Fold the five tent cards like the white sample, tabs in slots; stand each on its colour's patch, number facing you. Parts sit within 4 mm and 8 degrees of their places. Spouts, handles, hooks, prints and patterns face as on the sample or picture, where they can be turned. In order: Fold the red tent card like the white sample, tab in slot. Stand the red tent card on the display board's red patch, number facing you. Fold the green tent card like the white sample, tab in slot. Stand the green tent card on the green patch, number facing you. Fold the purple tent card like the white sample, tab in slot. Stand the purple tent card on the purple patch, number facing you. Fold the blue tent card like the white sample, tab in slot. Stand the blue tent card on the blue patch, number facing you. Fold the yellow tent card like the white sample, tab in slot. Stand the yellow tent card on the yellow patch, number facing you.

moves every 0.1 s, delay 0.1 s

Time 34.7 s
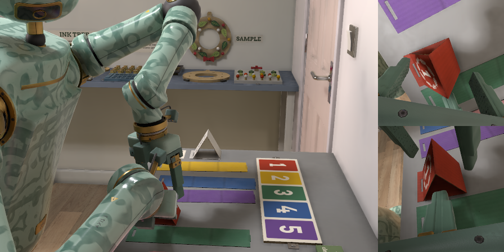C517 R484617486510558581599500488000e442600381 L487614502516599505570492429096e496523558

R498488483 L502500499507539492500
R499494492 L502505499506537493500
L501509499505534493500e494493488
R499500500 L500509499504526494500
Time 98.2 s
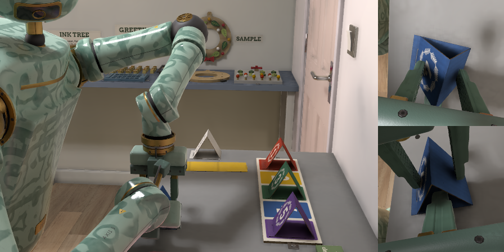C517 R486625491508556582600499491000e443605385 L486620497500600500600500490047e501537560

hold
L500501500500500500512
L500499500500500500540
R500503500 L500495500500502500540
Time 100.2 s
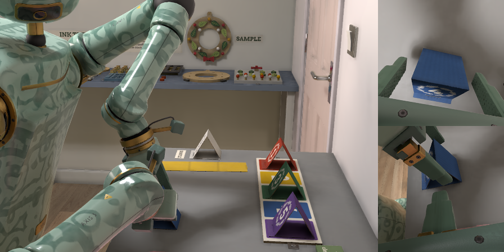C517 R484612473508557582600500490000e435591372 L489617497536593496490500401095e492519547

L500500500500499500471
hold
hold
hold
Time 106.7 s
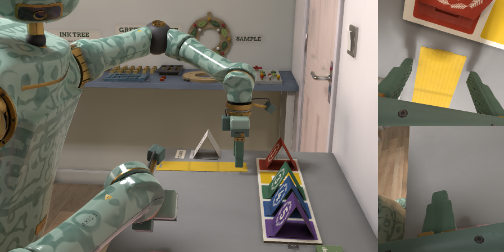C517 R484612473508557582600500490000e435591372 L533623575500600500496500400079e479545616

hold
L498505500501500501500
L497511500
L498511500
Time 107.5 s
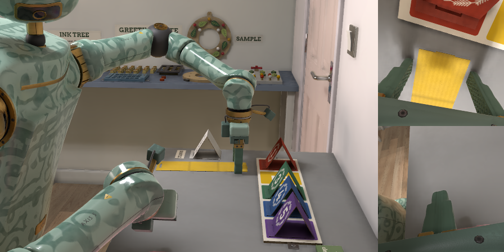C517 R484612473508557582600500490000e435591372 L533628575500600500496500400079e480547615

R500500500 L499505500500501500486
hold
L499505500501500500500
hold
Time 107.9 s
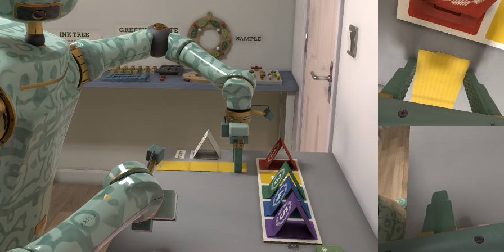C517 R484612473508557582600500490000e435591372 L533628575500600500496500400068e479548615

L499502501
L499498501
L500493501
L500488500
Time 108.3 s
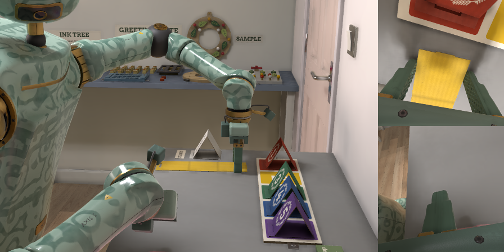C517 R484612473508557582600500490000e435591372 L533627575500600500496500400068e479547615

L499489500
L499494500
hold
hold
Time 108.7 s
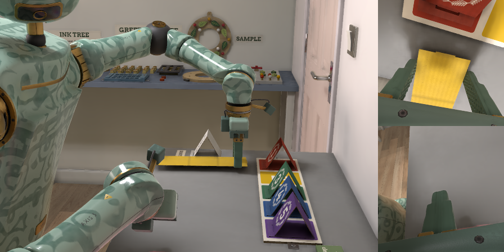C517 R484612473508557582600500490000e435591372 L533624575500600500496500400068e479546616

hold
L500500494
L500500485
L499499473500501500500
L498499463
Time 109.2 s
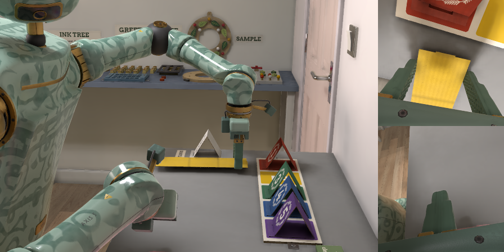C517 R484612473508557582600500490000e435591372 L533624573500600500496500400068e480546614

L497500455500501500500
L497500449e523497470
L498500447499501500500e522497468
L498500447
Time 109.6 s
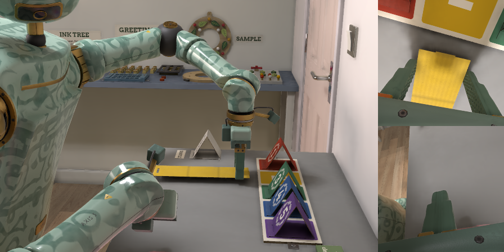C517 R484612473508557582600500490000e435591372 L532624553500600501495501400068e489545604

L497500447499501500500
L498499448
L498499448499502500500
L500499448
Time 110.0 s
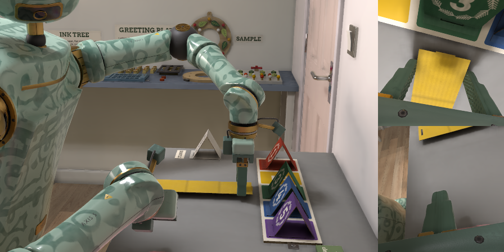C517 R484612473508557582600500490000e435591372 L531624529499600501493501400068e498545587

L501500448
L503500450
L504501453499501498500
L505502461499501497500
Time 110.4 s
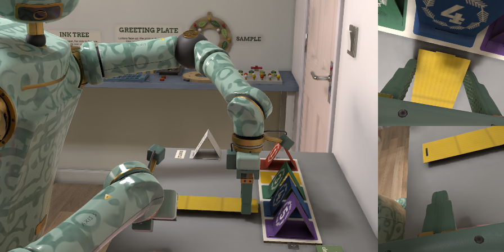C517 R484612473508557581600500490000e435591372 L532624506499600500492500400068e503548567

L504503472499500496500
L503504484499500495490
L502504493499501496500
R500500501 L501504499500500497500
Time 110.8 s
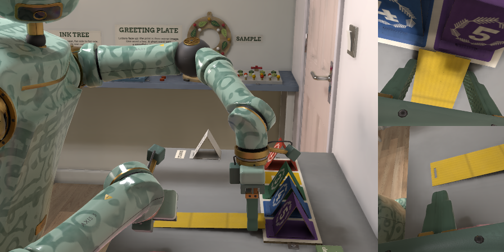C517 R484612473508557582600500490000e435591372 L534626493504600500491500400068e503550556

R500503506 L500504500
R501506513 L500504500
R502512523 L499504501500500499500
R503517530 L498503501500500498506
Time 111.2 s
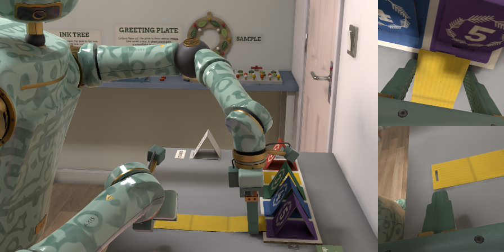C517 R484613476508557582600500491000e437593374 L534627492507600499491500400068e503550555

R503517529 L494501501500500496500
R502515525 L489498501499500492500
R501512517 L487496502499500489500
R500508510 L488496502499500489500
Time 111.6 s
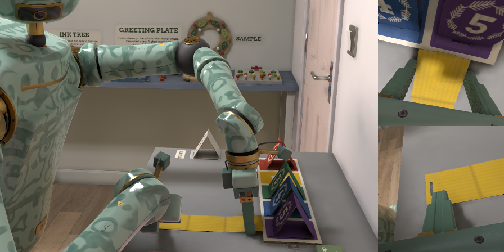C517 R486621488508557582600500491000e444602383 L532627492515599498491500400068e503549557

R500509504 L492496501499500490500
R499511501 L496496501499500489500
R499508500 L498494501499500484500e498487498
L497492501499500480500
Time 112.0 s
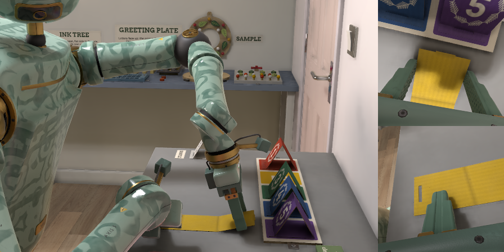C517 R486625491508557582600500491000e444605385 L528625492531595497491500400069e503545560

L495491501499500478500
L494491501499500477500
L493492501499501477500
L492492500498501478500e493487469
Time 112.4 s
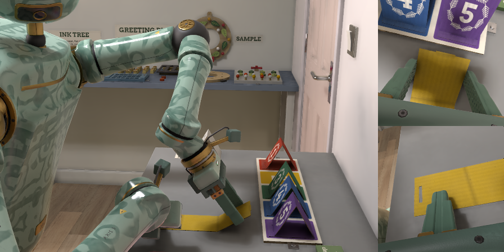C517 R486625491508556582600499491000e443605385 L527621493561579495492500400068e502539556

L491494500499501480500e484473452
L492496500499500484500e473465439
L496499501500500495500e481478465
L501503501502500508511e497491503
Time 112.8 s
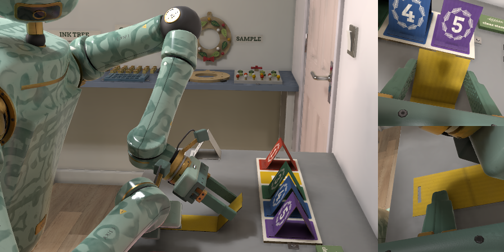C517 R486625491508556582600499491000e443605385 L524618493582556492491499400068e494528536

L506506502503499517500
L508507501503500521500
L507507500503500524500
L507506500503500524500
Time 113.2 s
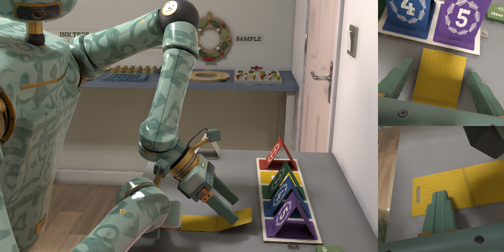C517 R486625491508556582600499491000e443605385 L526620493569572494491500400079e496527543

L508503500502500525500
L508498500502499526500
L510489500502498527500
L511483499501494527460
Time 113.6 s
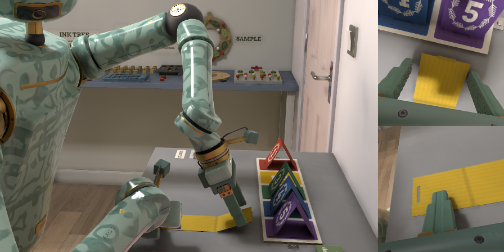C517 R486625491508556582600499491000e443605385 L529622493542591497491501400079e499530552

L509486498499485521460
L506492499498475512460
L505496500498467507468
L505498500498463504500
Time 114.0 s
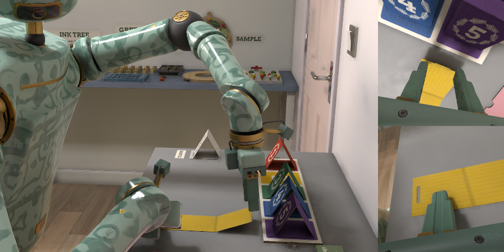C517 R486625491508556582600499491000e443605385 L534616492508600501515499401026e500534552

L505499499499462503500
L505500499499462503500
L506502499499462502500
L506504500499462501500
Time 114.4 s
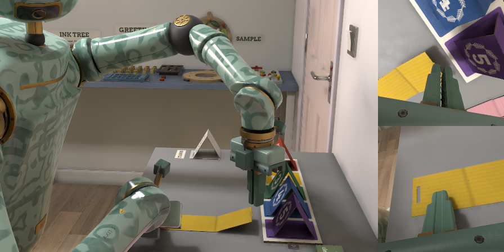C517 R486625491508556582600499491000e443605385 L536615492502600501561499421004e500536550

L506506500500463501500
L506507500500465500500e500503494
L506507499500472499500
L504504499500481500500
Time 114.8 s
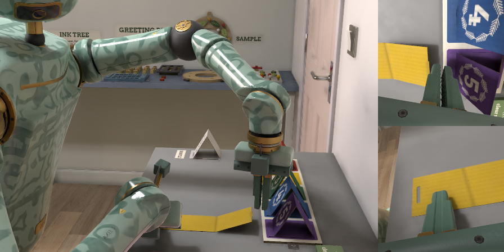C517 R486625491508556582600499491000e443605385 L539618492500600500596500474004e501539547

L502502500500491500500
hold
L499500500500500500500
hold
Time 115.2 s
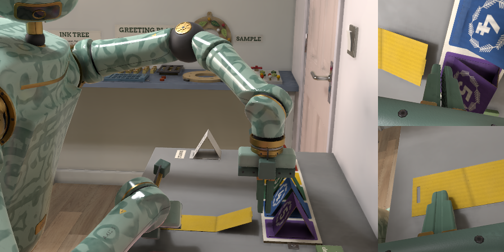C517 R486625491508556582600499491000e443605385 L540619492500600500600500491004e501540546

L500501500
L498507500
L495513500
L494511500499501500500
L493505500
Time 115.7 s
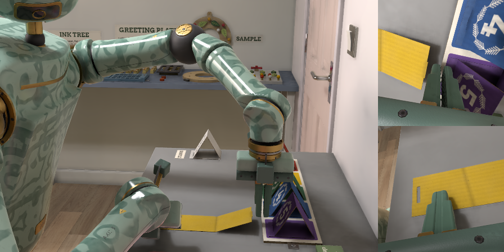C517 R486625491508556582600499491000e443605385 L539622491500600500600500491004e501541546

L491493501
L488482501
L481478502
L476476502
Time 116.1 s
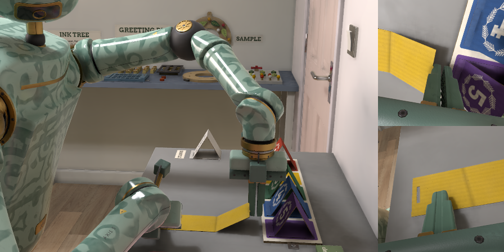C517 R486625491508556582600499491000e443605385 L535620492500600499600500490004e501538549

L473474503
L474473503
L472473503
L470475503501500500539
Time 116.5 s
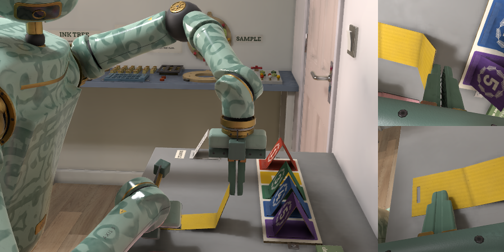C517 R486625491508556582600499491000e443605385 L524608493500600499600500490004e498527555

L469477503
L467481504500500500540
L463491504500500501532
L461502504500500501534
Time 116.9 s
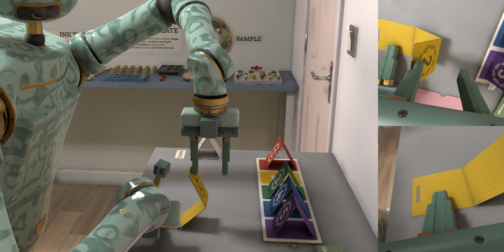C517 R486625491508556582600499491000e443605385 L510598494501600500600499490049e493518560

L464512503
L468521503e501502495
L475526502
L481526502
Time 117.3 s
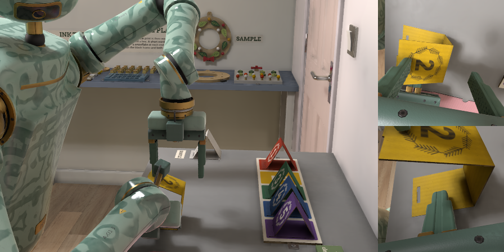C517 R486625491508556582600499491000e443605385 L495601496501600499600499490083e493517560

L486523501
L490521501
L495518500
L498515500500500500464e507513498
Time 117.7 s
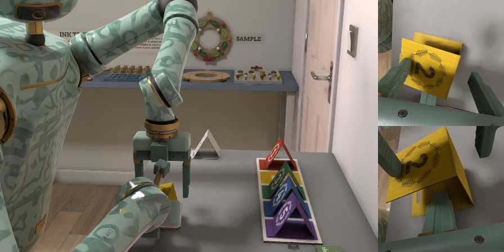C517 R486625491508556582600499491000e443605385 L487613496500600500600500490083e495521557

L500512500e511524506
L501508500e513531511
L501504500e508521508
hold
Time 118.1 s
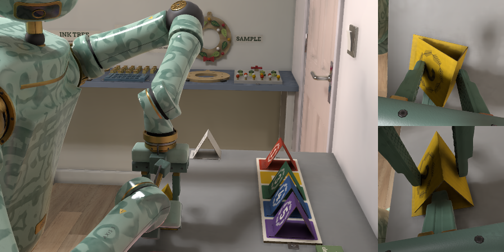C517 R486625491508556582600499491000e443605385 L487619496500600500600500490047e499530559

hold
hold
hold
hold
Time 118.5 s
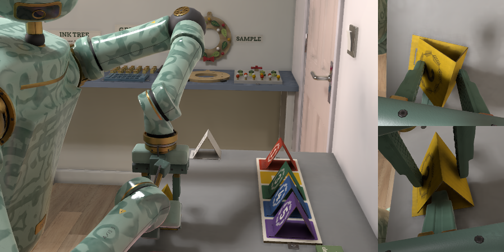C517 R486625491508556582600499491000e443605385 L487619496500600500600500490047e500532559

hold
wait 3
L499502500
L498503500e502506501
L499503500e503509503
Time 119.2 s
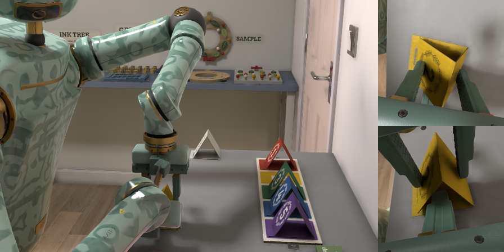C517 R486625491508556582600499491000e443605385 L487620496500600500600500490047e500532559

L500503500e503508503
L500504500
L500503500
L500503500500500500497
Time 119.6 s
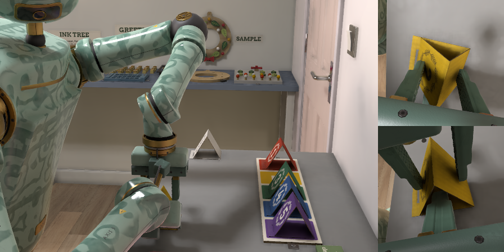C517 R486625491508556582600499491000e443605385 L486621496500600500600500490048e501536560

L500503500500500500509
L500503500500500500490
hold
hold
hold
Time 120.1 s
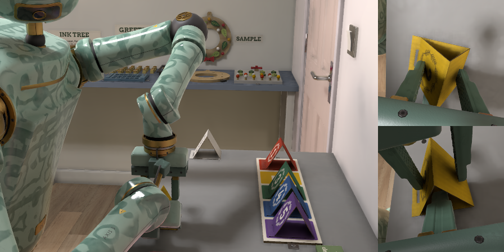C517 R486625491508556582600499491000e443605385 L486621496500600500600500490046e501536560

hold
L500502500500500500513
L500500500500500500540
R500503499 L501495500500502500536
R500502499 L501489500501506499500
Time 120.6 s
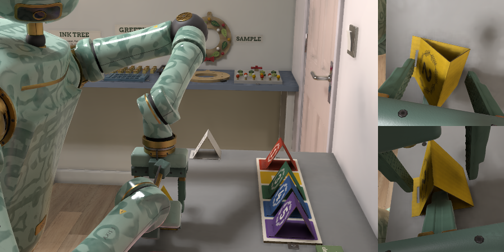C517 R486625491508556582600499491000e443605385 L486621496500600500600500490086e501536560

R500498498 L501486501502515497500
R500493494 L501485501504524495500
R499486484 L501487501506532493500
R497481475 L502492501507537492500
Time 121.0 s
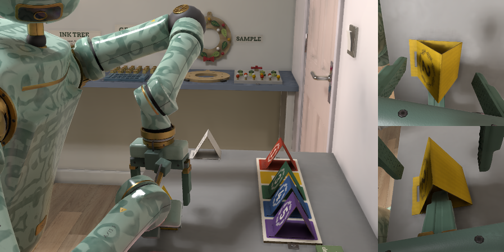C517 R486624489508557582600500490000e444604384 L487615497505600503595496468095e499530558

R497479470 L502496500507539492500
R497480470 L502499500507539492500
R498484475 L502500500507539492500
R498489483 L502501499506539492500
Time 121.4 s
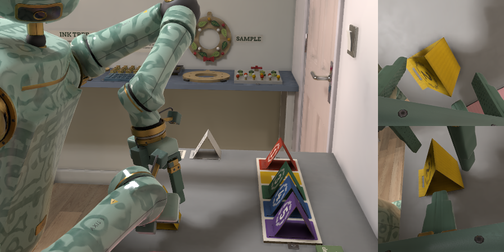C517 R485615477508557581600500490000e437594375 L488613497520598506560492420095e495522552

R499494492 L502505499506538492500e492487490
R499498498 L501508499506534493500
L501509499505526494500
R500500500 L500508499503516496500
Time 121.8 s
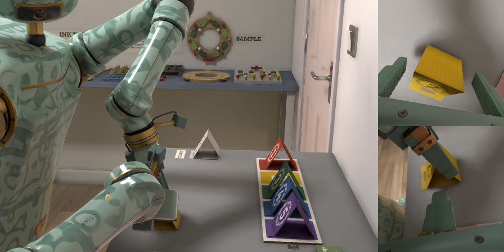C517 R484612472508557582600500490000e435591372 L489615496532595500512496401095e492518548

L500505500501508499500
hold
hold
L499499500
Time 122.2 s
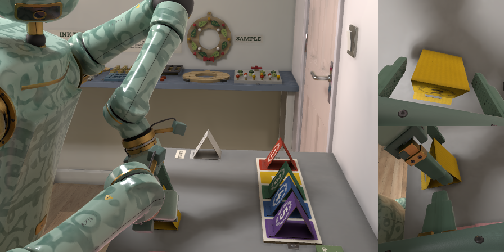C517 R484612472508557582600500490000e435591372 L489618496535593496490500401095e492518546

hold
hold
L500500500500500499471
hold
L499499500500500500500
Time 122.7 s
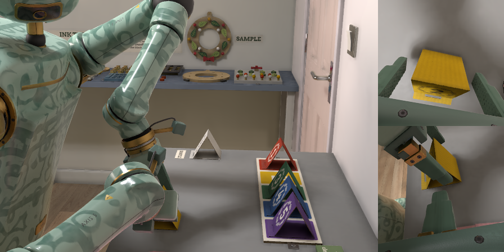C517 R484612472508557582600500490000e435591372 L489618496536593496490500400081e492518546

hold
L501498500
L502496500500500500497
L505493503
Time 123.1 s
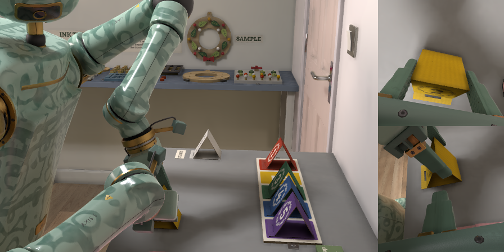C517 R484612472508557582600500490000e435591372 L490617496536593496490500400069e492518546

L511491508
L517490514
L523490521
L528492528
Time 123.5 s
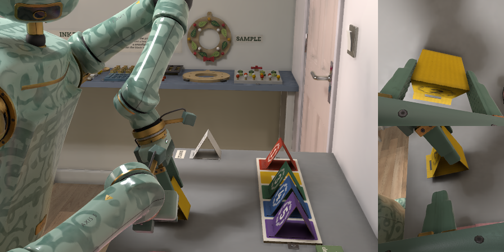C517 R484612472508557582600500490000e435591372 L496613501535593496490499400069e491515553

L532495534e501507547
L534497537501499499500e503517552
L534498539e499519551
L533498539e494518550
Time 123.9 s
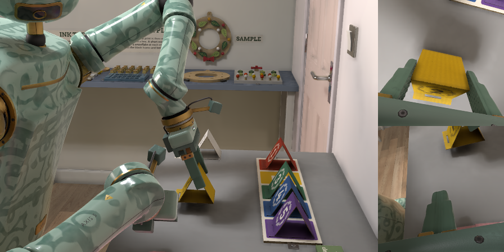C517 R484612472508557582600500490000e435591372 L508611514535593496490500400069e492518574

L533498538e492521548
L534498538e491524542
L534498539e488519536
L534498539e488515529
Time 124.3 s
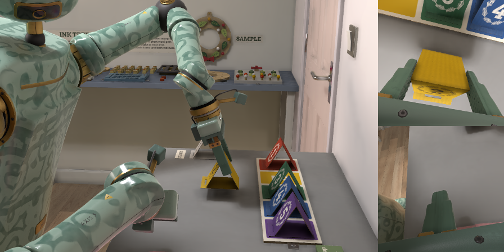C517 R484612472508557582600500490000e434590372 L523611531535593496491500400069e489528595

L533498537e488515525
L534498534e492515518
L535500529
L536502520
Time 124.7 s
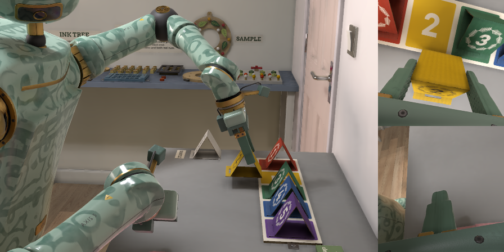C517 R484612472508557582600500490000e435591372 L541611549536593496491500400069e484535607

L536504512
L533505505500499499500
L529505500
L522504497
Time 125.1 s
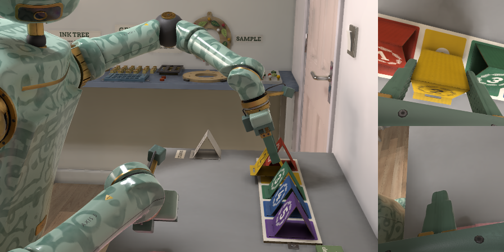C517 R484612472508557582600500490000e435591372 L556613554536593497492500400069e487539604

L514502497
L507501498
hold
hold
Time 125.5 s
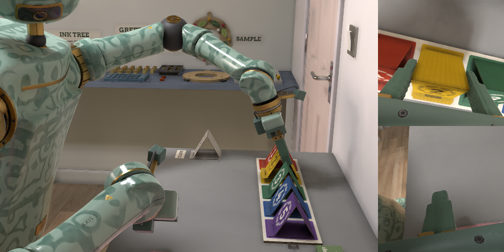C517 R484612472508557582600500490000e435591372 L562614553536593497492500400069e491541600

hold
hold
L501502499500501501500
L503505499
L502505499
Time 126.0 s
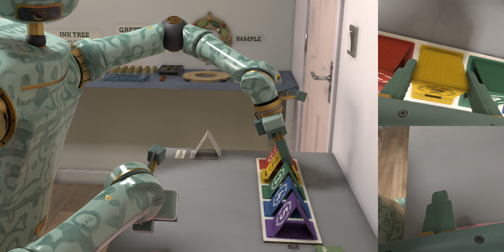C517 R484612472508557582600500490000e435591372 L563615553536593497491500400069e491541599

L500503500
hold
L499500500500500500510
L500500500500500500506
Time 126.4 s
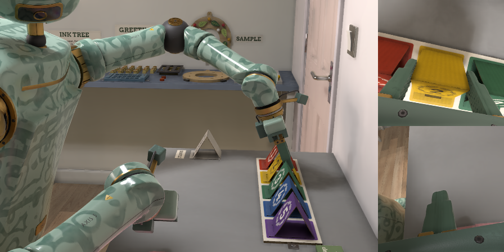C517 R484612472508557582600500490000e435591372 L563617553536593497491500400069e492542599

hold
hold
L499499500
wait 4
R500497499500500500540 L495495501
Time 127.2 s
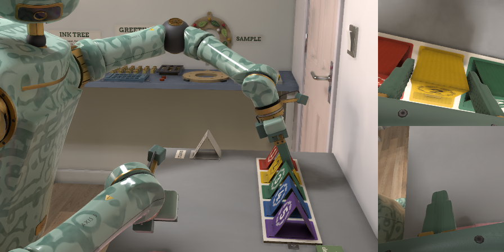C517 R484612472508557582600500490000e435591372 L563617553536593497491500400075e492542599

R500494499500500500540 L489490501
R499490498500500500540 L481482502
R499485496500500500540 L474476502
R498481494500500500540 L465475500501500502500e483480514
